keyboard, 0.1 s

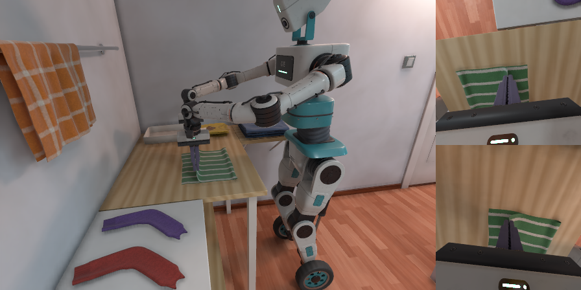R -162 473 1140, 0 100 -7, 99 2 14, 2. L -122 473 862, -2 100 6, -99 -2 -14, 2. Base. Camera 1322, -2 40 92, 100 6 0

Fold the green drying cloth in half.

R> x2 L> x2
